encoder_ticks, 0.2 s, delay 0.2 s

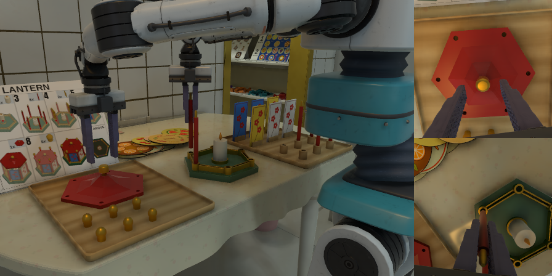R joints 90 -9 -101 45 -83 82 -82, 550 49 153, 0 0 -100, -71 -71 0, 13. L joints 78 45 -88 66 85 -81 22, 561 353 102, 0 0 -100, 0 -100 0, 56. Torso joints 393. Base. Camera -203 745 391, 67 -69 -28, -71 -70 1
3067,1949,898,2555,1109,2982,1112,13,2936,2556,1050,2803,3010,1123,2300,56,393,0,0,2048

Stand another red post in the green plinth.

3058,1948,893,2551,1104,2973,1109,0,2936,2555,1050,2802,3010,1124,2299,56,393,0,0,2048
